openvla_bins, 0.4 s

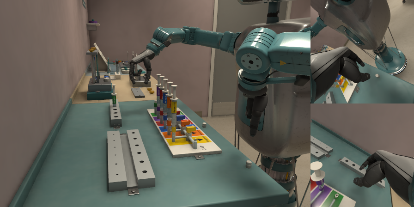R -64 -94 1037, 1 100 -1, -98 1 -20, 21, tips 16 21 125, 16 72 125, 7 43 74. L 248 60 626, 0 97 26, -32 25 -91, 16, tips 15 -25 125, 16 -69 125, 6 -43 74. Base. Camera 335, 0 -96 -26

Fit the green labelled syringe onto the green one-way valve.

61 118 149 132 129 123 57 128 128 128 128 128 128 128 128 128 128 128 128 128 128 128 42 128 128 128 128 128 128 128 128 128 128 128 128
